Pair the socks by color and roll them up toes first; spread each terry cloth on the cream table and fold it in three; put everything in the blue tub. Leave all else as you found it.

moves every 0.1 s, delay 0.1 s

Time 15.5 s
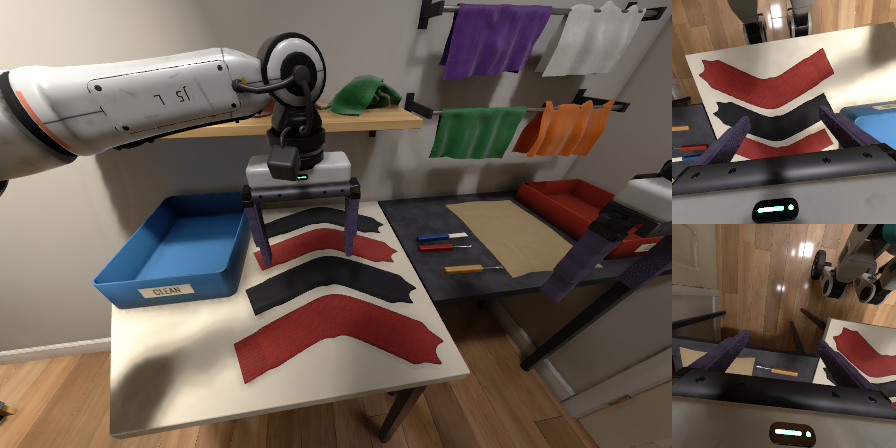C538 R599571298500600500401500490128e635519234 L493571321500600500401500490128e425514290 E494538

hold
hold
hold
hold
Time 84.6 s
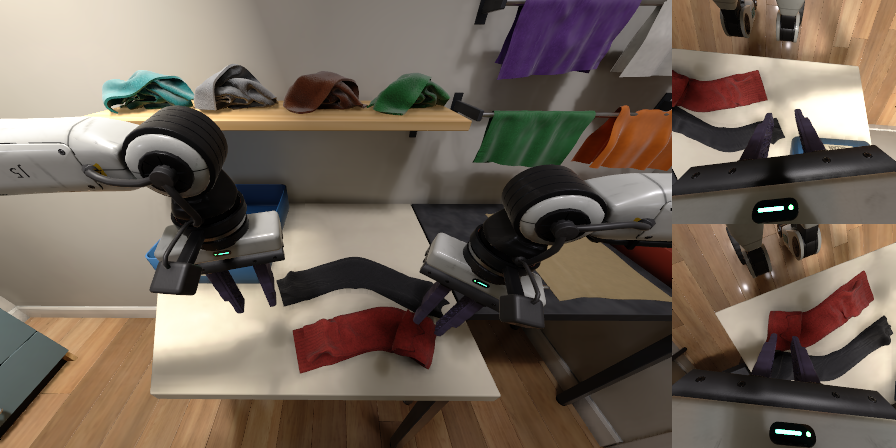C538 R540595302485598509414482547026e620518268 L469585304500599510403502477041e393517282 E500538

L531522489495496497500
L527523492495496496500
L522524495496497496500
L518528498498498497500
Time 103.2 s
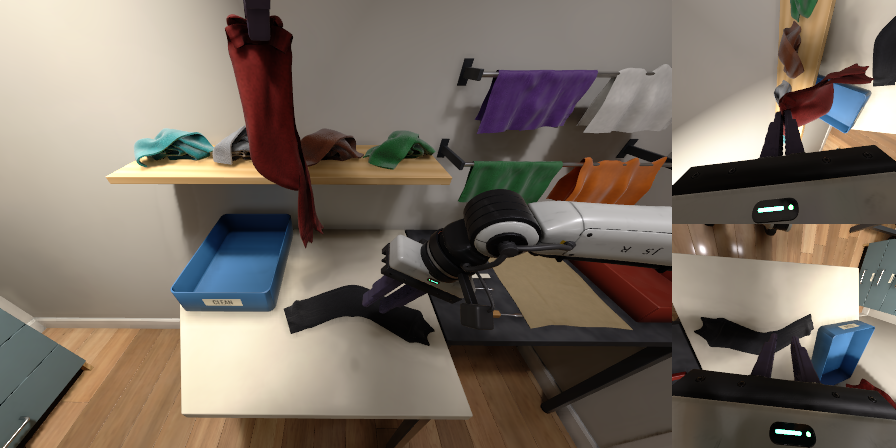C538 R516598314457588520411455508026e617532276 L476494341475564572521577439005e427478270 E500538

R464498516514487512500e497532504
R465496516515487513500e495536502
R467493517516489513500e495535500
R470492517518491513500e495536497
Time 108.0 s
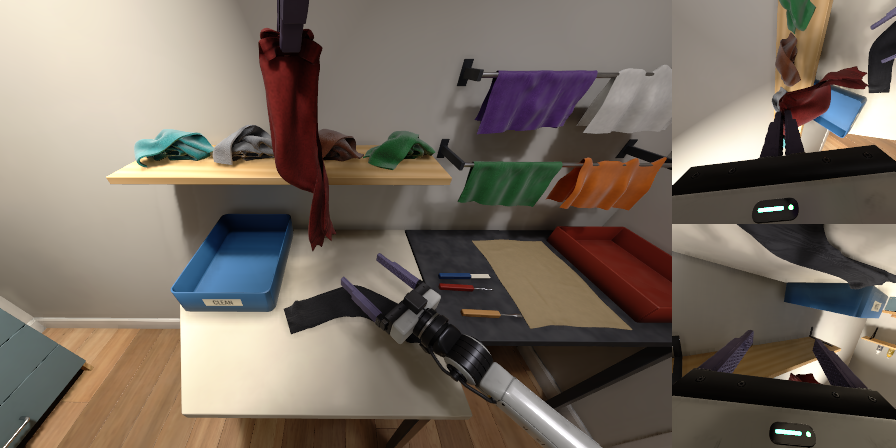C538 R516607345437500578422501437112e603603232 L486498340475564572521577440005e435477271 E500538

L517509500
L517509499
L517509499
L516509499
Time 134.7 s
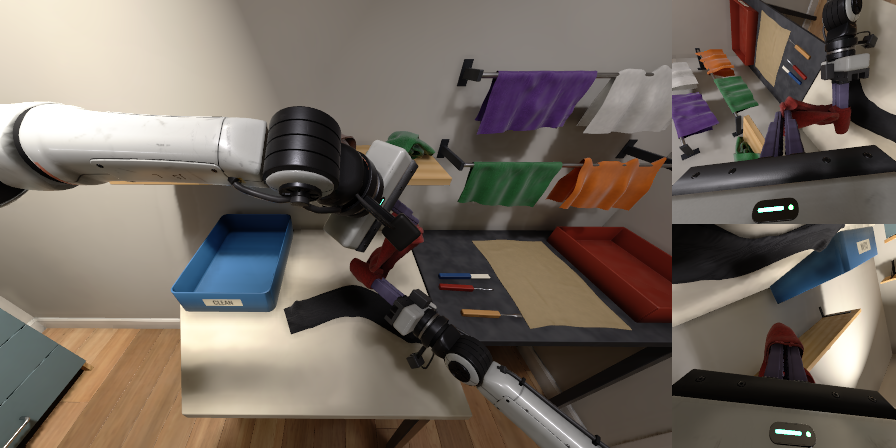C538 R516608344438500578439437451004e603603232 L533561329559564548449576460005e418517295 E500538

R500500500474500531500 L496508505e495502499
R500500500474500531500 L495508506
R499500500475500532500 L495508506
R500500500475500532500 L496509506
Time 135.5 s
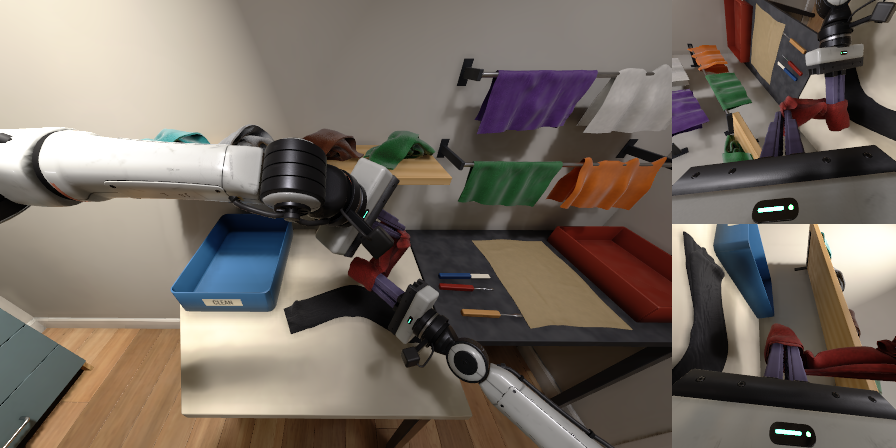C538 R516607345437500578528407523004e602604231 L530569334560564548449576460005e415521295 E500538

R500500500474500532500e502498502 L496509506
R500500500474500532500 L496508507
R499499500475500531500e502498503 L496508506
R499500500475500531500e513489512 L496508505
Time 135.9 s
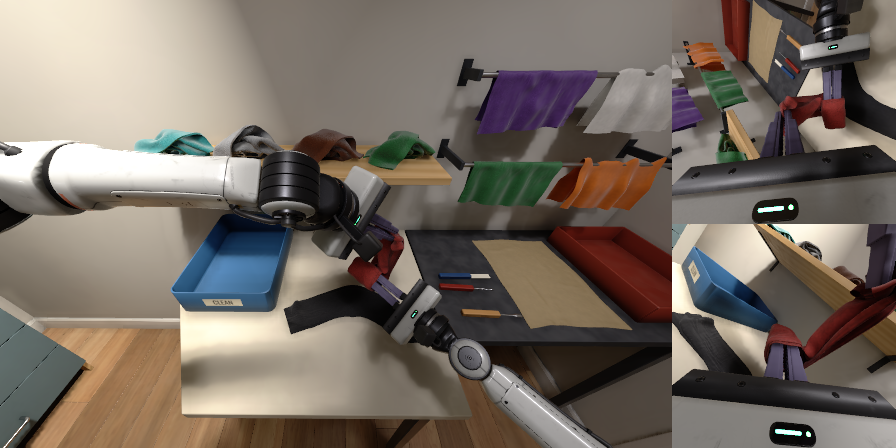C538 R516607345437500578565446553004e603603231 L528573337560564548449576460005e413524295 E500538

R500500500474500532500e517484516 L496508506
R501500500473500534500e513488512 L495508506
R500500500473500533500 L495509505
R500500500474500532500e496504496 L496508505
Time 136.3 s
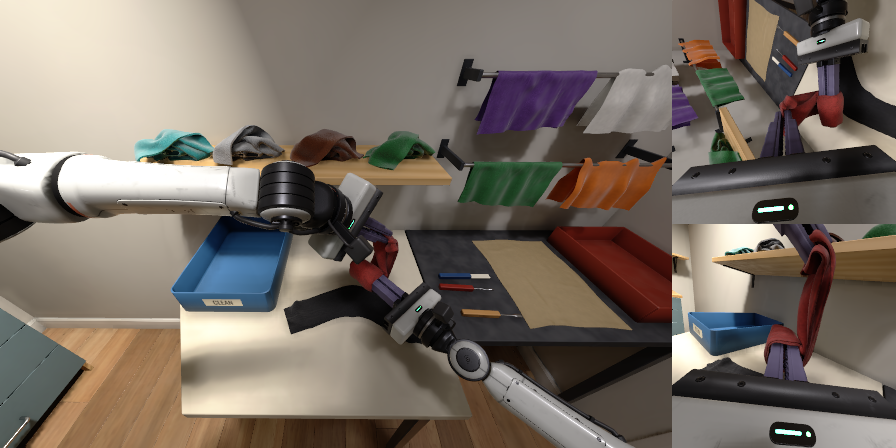C538 R516607345437500578578505563004e608598237 L526576339559565548449576460005e412526295 E500538

R499500500474500532500e484514485 L497508505
R500500500474500532500 L498508503
R501501500474501533500 L499508502
R500500500474501532500 L500508501
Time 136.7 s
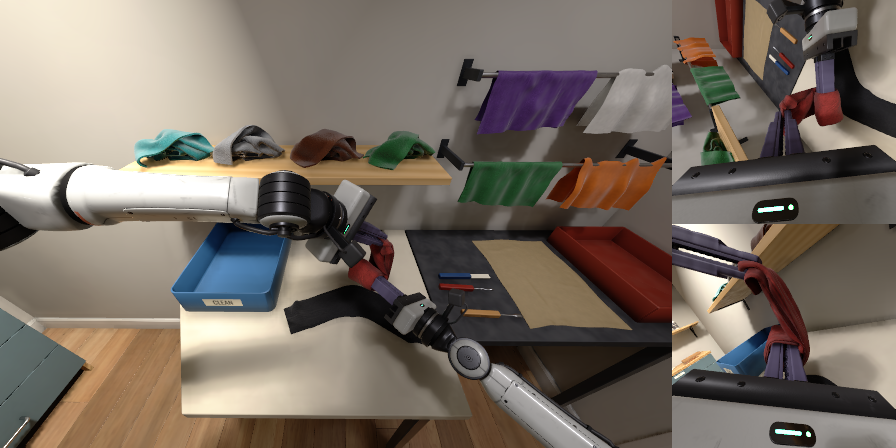C538 R516607345437500578561563549004e604603232 L524580341559565548449576460005e411528295 E500538

R500501500474500532500 L500508501
R501501500474500532500 L500508501
R500500499474500532500 L499508501
R500500500474500532500 L499507501
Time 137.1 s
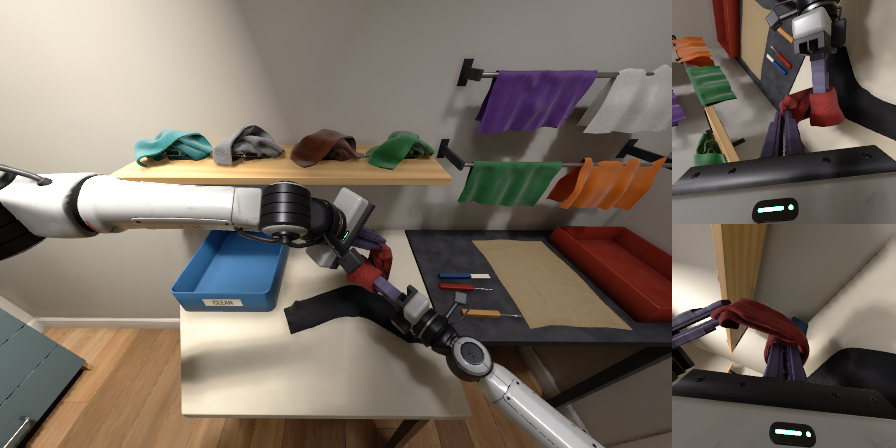C538 R516607345437500578520597516004e603603232 L524584342559565548449576460005e411531295 E500538

R500501500475500531500 L499507501
R500501500480500525500 L500506500
R500500500485500518500 L500504500
R500500500492500510500 L500502500
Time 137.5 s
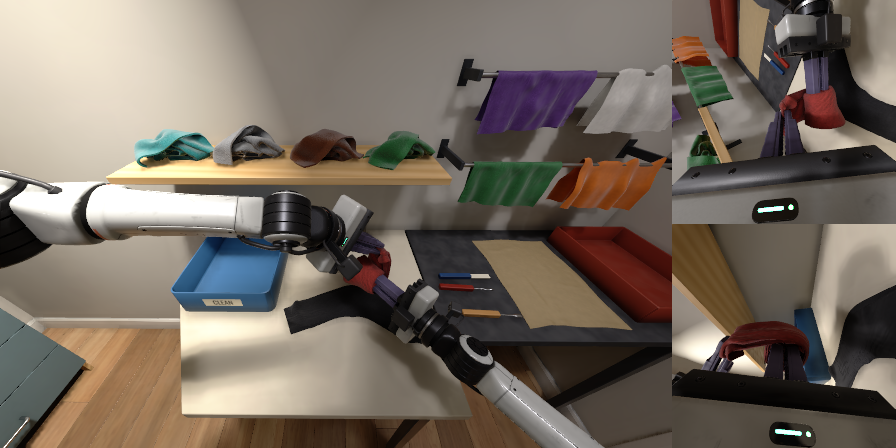C538 R516607345437500578476595481004e603603232 L524588342559565548449576460005e411533296 E500538

hold
hold
hold
hold
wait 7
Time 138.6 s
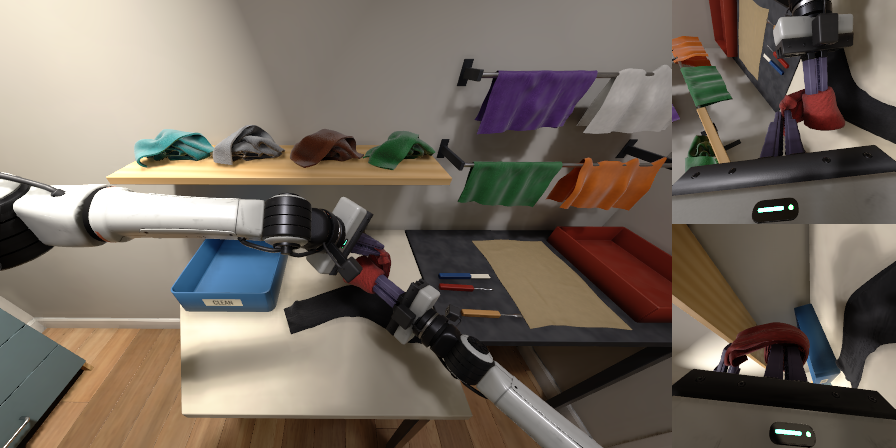C538 R516607345437500578468591475004e603603232 L524588342559565548449576460005e411534296 E500538

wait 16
L497500498
L493501496501500499500
L490503495501500498500
L488505494501500497500
L487506493502500498500
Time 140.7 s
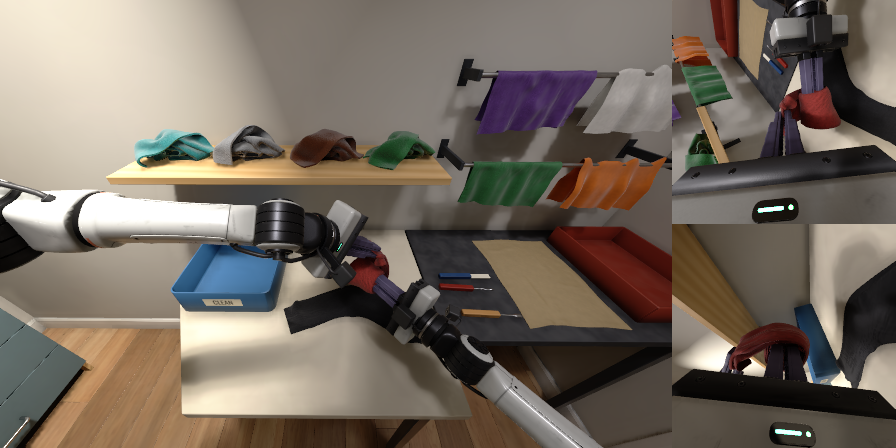C538 R516607345437500578468591475004e603603232 L522589341560563549450577461005e408535294 E500538

L487507493502500498500
L488509494501500498500
L489510494502500498500
L489511494502500498500e488510492
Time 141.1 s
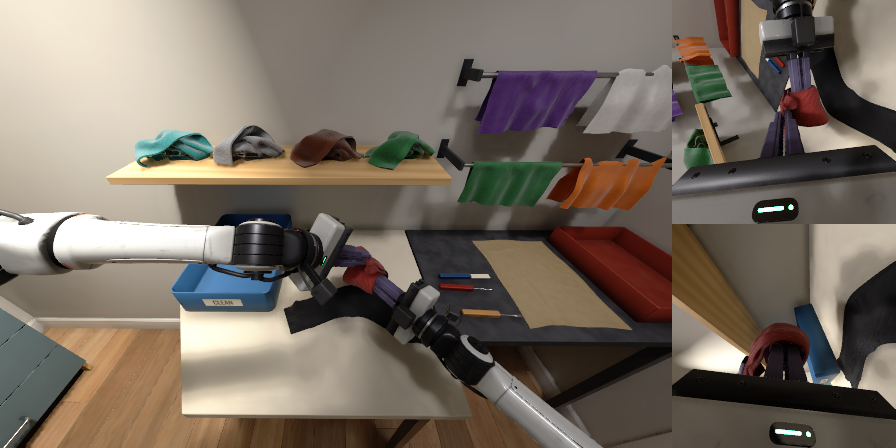C538 R516607345437500578468591475004e603603232 L516592338563560550453580462005e401540291 E500538

L490511495502500498500
L491512496502500497500
L492513495502500497500
L493511496502500498500
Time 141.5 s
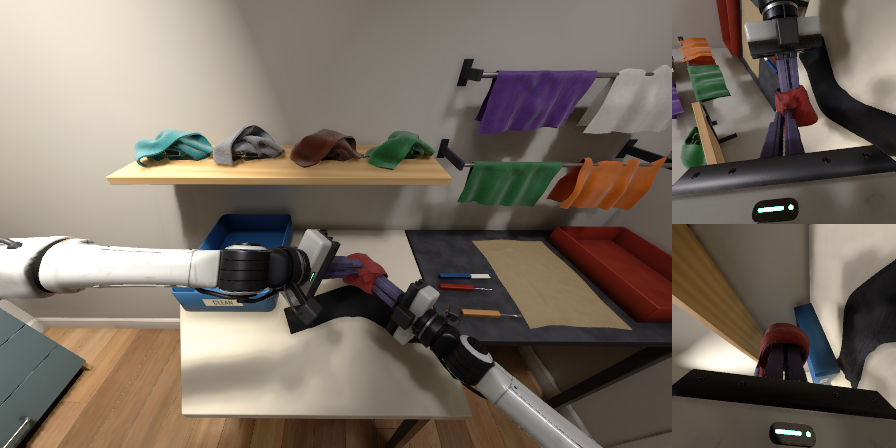C538 R515607344437500578468591475004e603603232 L512597336565556552457583465005e396546287 E500538

L494508498502500499500
R503500502499501501500 L496505498
hold
hold
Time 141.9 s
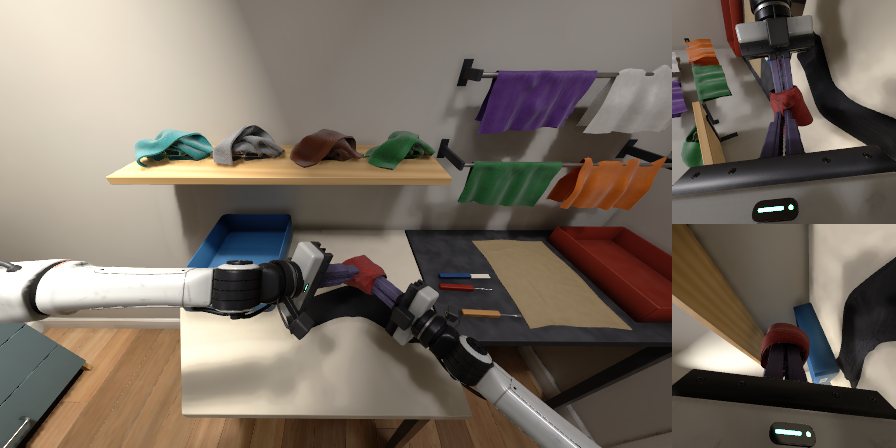C538 R515608344437500578468591474004e603603232 L511600335567552553459585468005e393551285 E500538

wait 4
L493503497499499501517
L489502495498499501500
L483497490
L479493487
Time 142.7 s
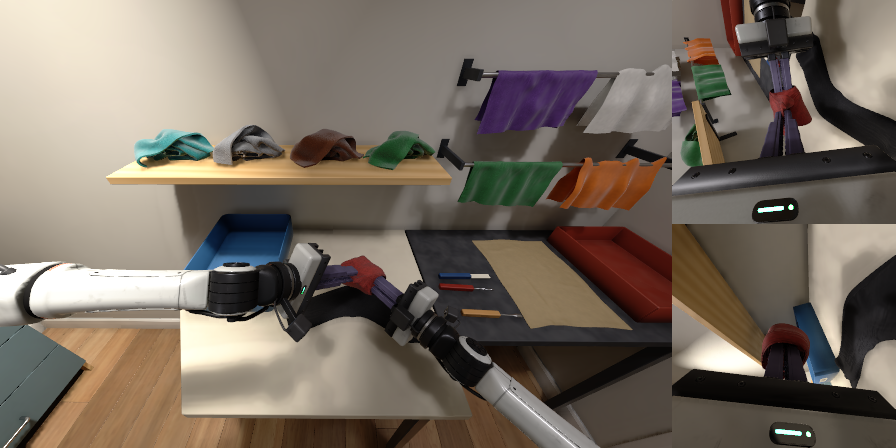C538 R515608344437500578468591474004e603603232 L509600334567552553459585467005e392551284 E500538

L480491488498499502500
L488487492498500503500
L496487498495500507500
Re500500500 L500488503492500511500e515458515
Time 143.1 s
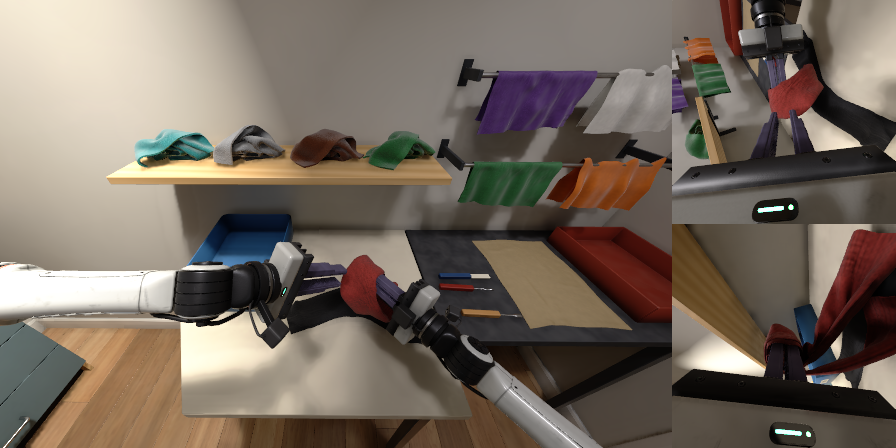C538 R516608345438500578468591474004e603603232 L502596330565555552458584465022e386546279 E500538

L502487506490500512500
L502486509490500512500
L503487510490500512500
L504488510490500512500
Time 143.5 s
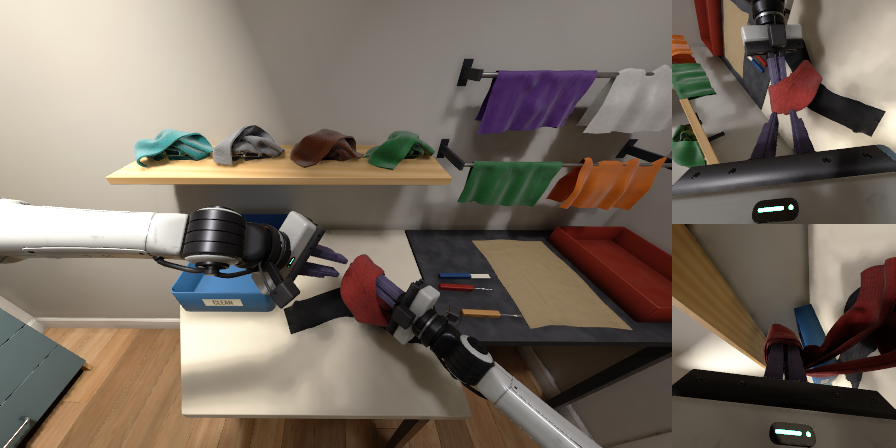C538 R516607345438500578468591474004e603603232 L502590332554572544445570455022e394528285 E500538

L505490510490500512500
L505494510490500512500
L506498510490500511500
L506500510490500511500
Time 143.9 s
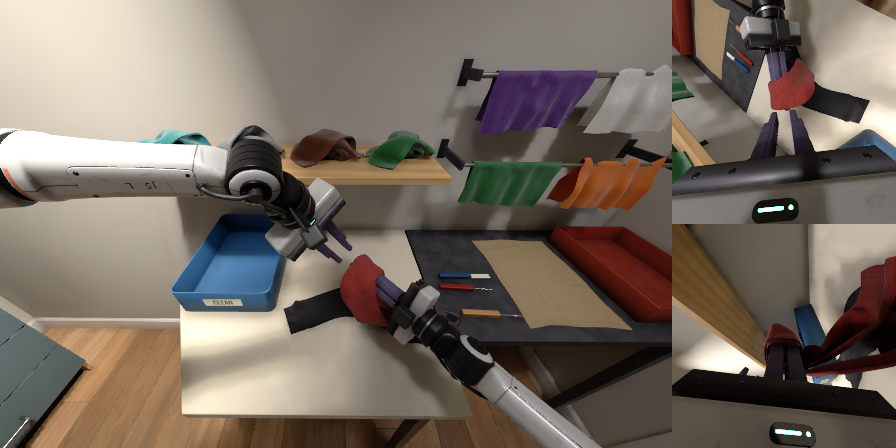C538 R516607345438500578468591474004e603603232 L504586337539586532433551446022e407519291 E500538

L506502510491500512500
L506503510491500512500
L507503510491500511500
L508503511491500511500
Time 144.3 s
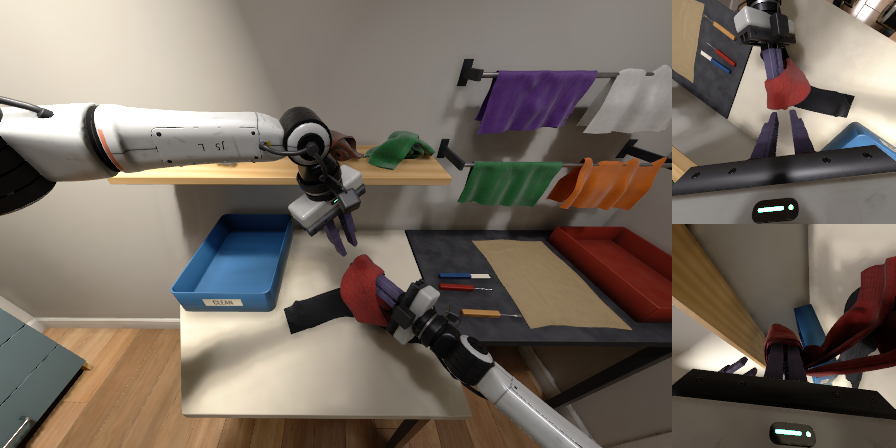C538 R516607345438500578468591474004e603603232 L507586341523596518426529440022e424517296 E500538

L509505512491499512500
L510506512492499512500
L509505511494500509500
L506504508496500506500
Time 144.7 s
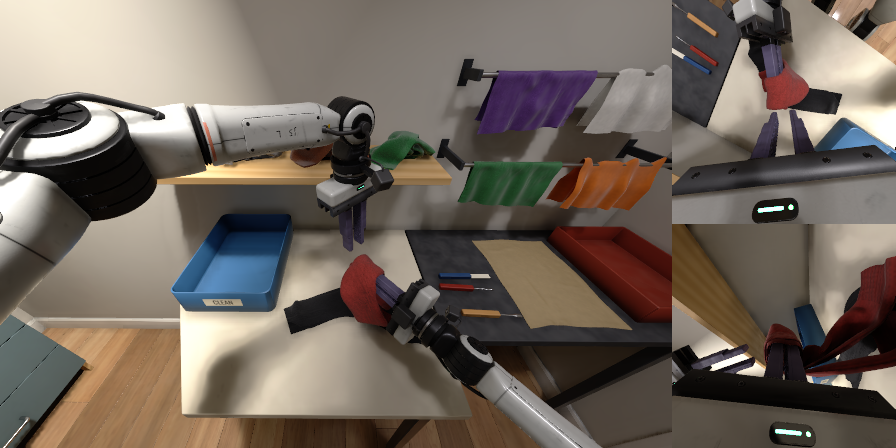C538 R516607345438500578468591474004e603603232 L511588346506600504422507437022e447520299 E500538

L502502504498499503500
hold
hold
hold
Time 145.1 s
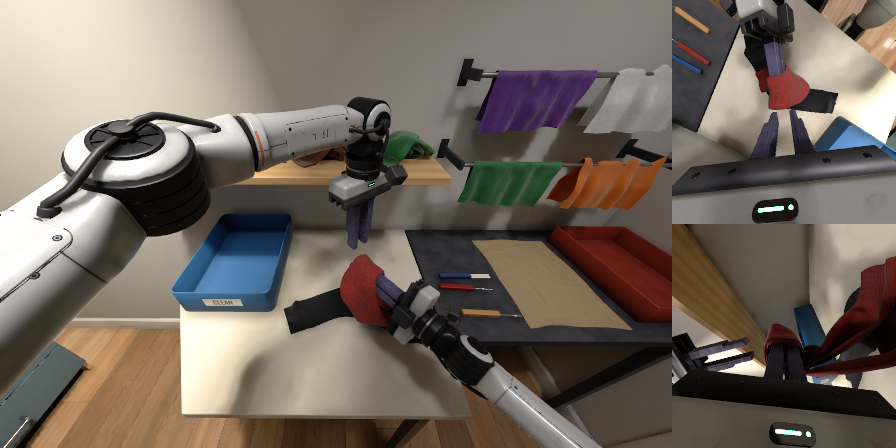C538 R516607345438500578468591474004e603603232 L513589347500600499422499437022e457523298 E500538

hold
L498501498498497500540
L497502494496494499540
L495503489495491497540
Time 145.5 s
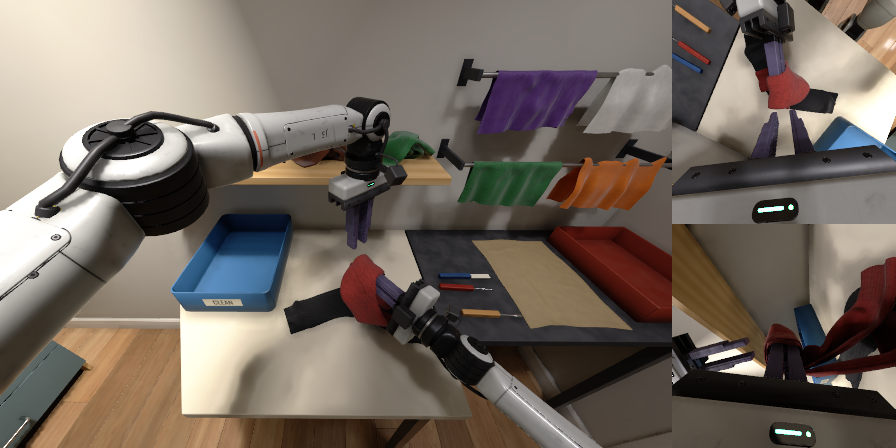C538 R516607345438500578468591474004e603603232 L512589347500600498424499435022e457523298 E500538

L493504487494488497540
L493504487492486497540
L494504487492486496538
L494503487492486496500
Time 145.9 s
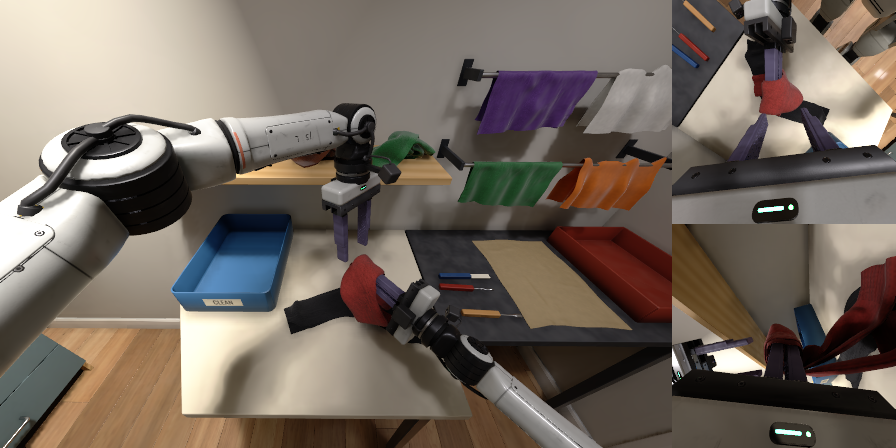C538 R516607345438500578468591474004e603603232 L510591342505599489436495423072e450524299 E500538

L493503487492487496500
L494503487492487497500
L494503488492486497500
L494502489492486496500e479502500
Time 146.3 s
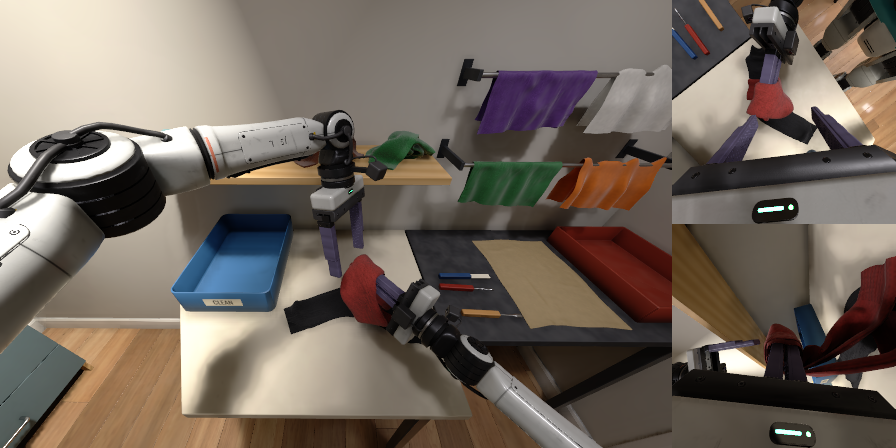C538 R516607345437500578468591474004e603603232 L507593336514597480453488413100e441526300 E500538

L493502489492487496500
L493502489491487498500
L494502489490487499500
L494502490491488499500
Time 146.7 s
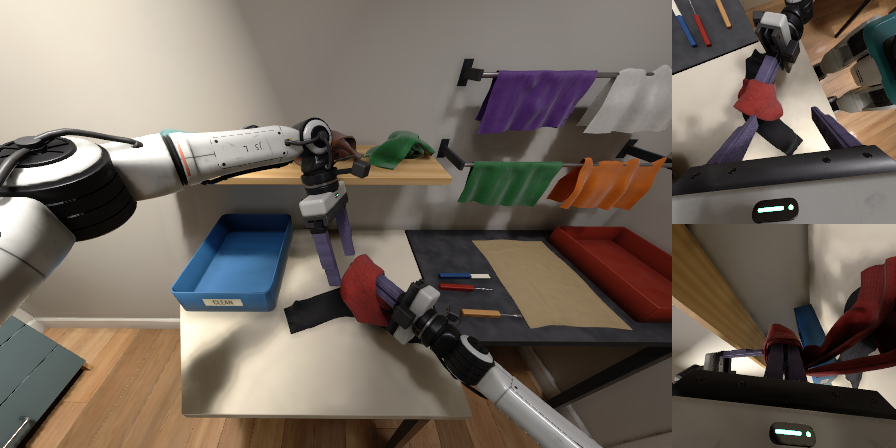C538 R516607345438500578468591474004e603603232 L504593331524593472471479407100e432527300 E500538

L493501490491488499500
L493501490490487499500
L493502491490487499500
L494501491491487499500
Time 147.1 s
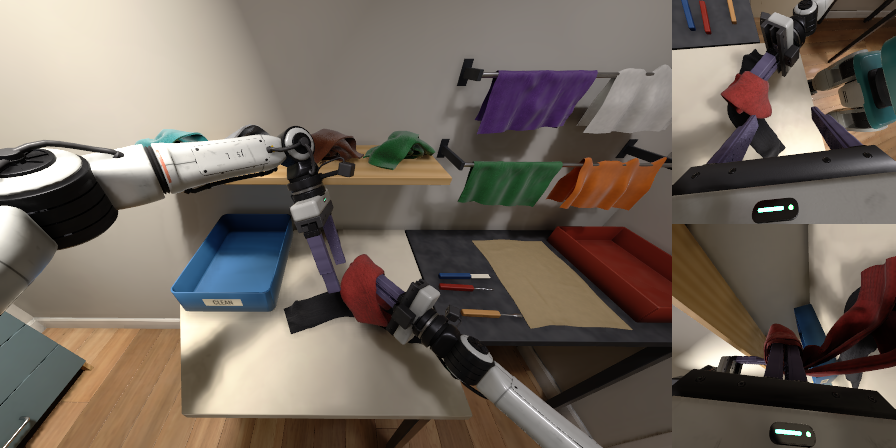C538 R516607345437500578468591474004e603603232 L501594327531588464489466407100e426530300 E500538

L494500491491487499500
L493500492490488499500
L493500492490488499500
L493500492490488500500
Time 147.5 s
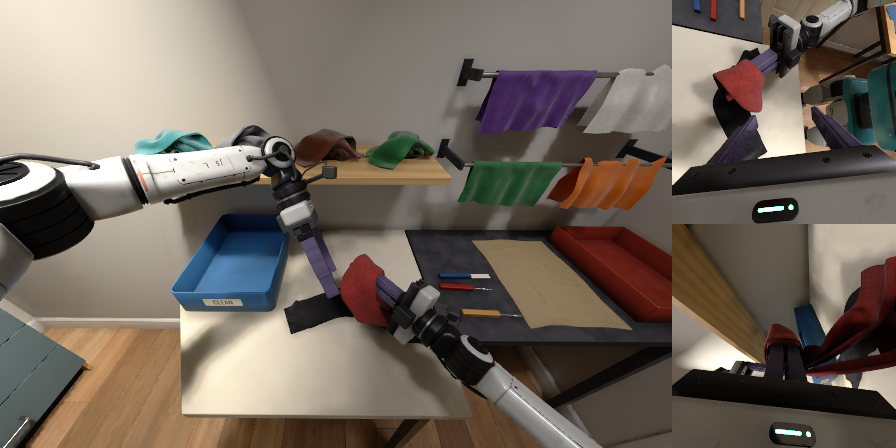C538 R516607345437500578468591474004e603603232 L498594323540582459507452412100e418533298 E500538

L493499493490488500500
L492499493489488500500
L492499493489489501500
L492499493489489501500
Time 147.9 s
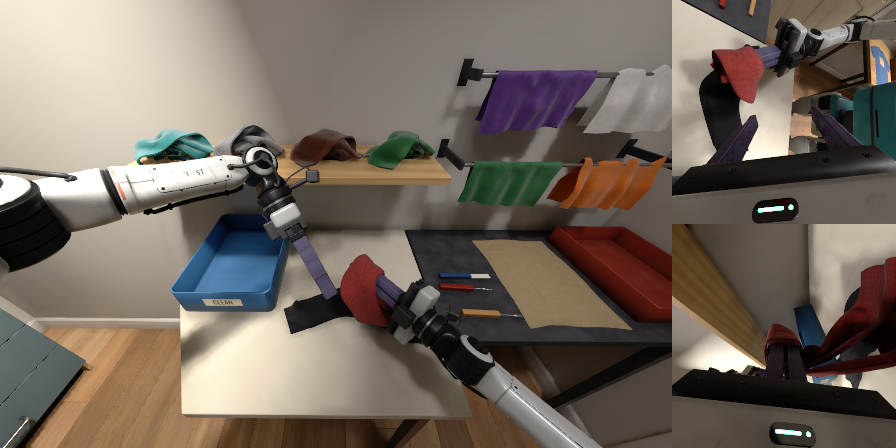C538 R516607345437500578468591474004e603603232 L495594320549575455523439424100e411535296 E500538

L492499493489489501500
L491499494489489500500e487500494
L492499495489489500500e486502493
L492499495489488501500e485505492
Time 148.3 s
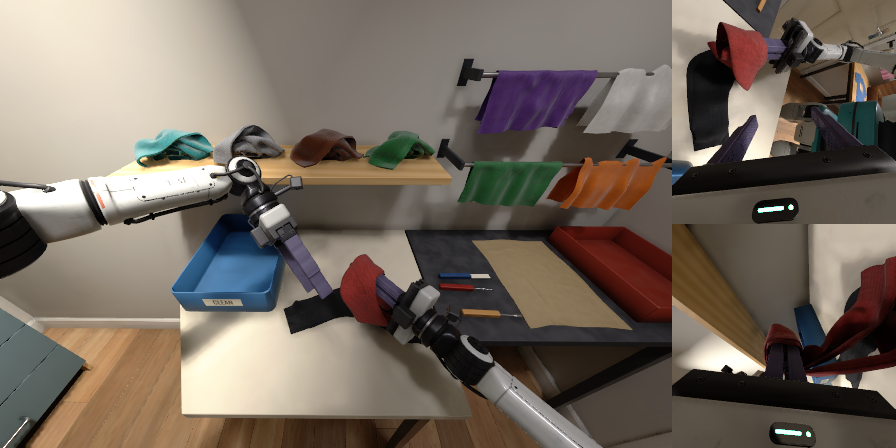C538 R516607345437500578468591474004e603603232 L491594317556567452535428440100e405536293 E500538

L492499495490489501500e486504492
L495499497494494500500e492502495
L498499499
L500500500
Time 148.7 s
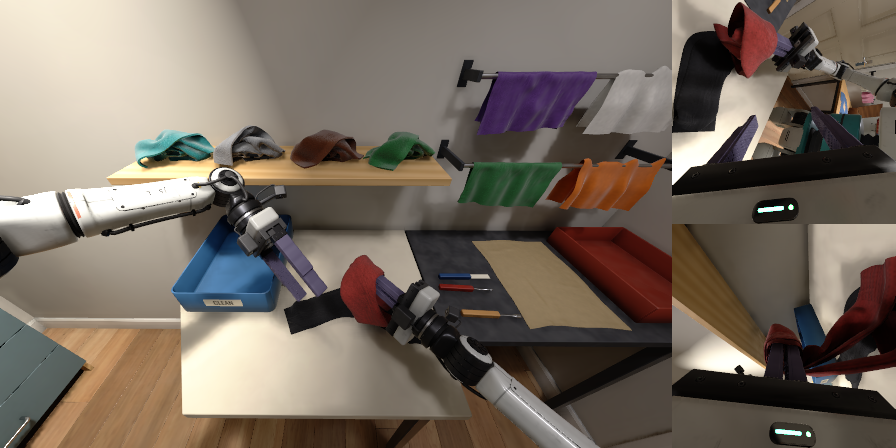C538 R516608345438500578468591474004e603603232 L488593315563561452543421457100e400538290 E500538

hold
hold
L496500497494495501500
L493500495489490502500
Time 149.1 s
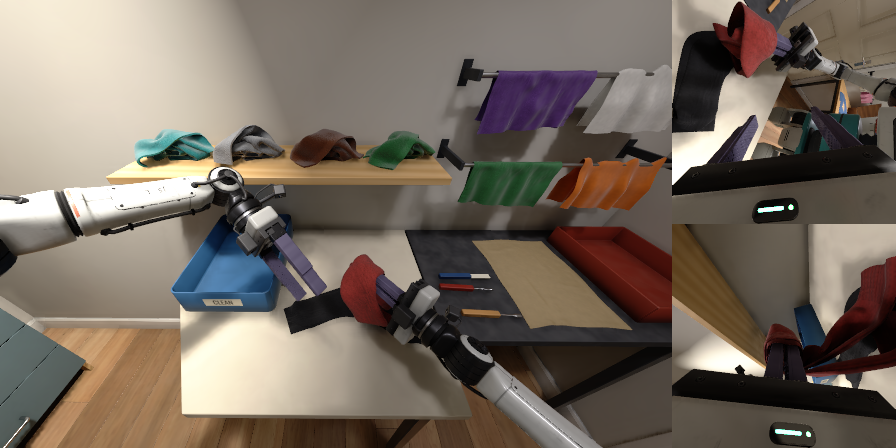C538 R516607345438500578468591474004e603603232 L488593315563561451544421458100e400538290 E500538

L491499495488489501500
L490498495487490501500
L490498495487491501500
L490498496487491501500
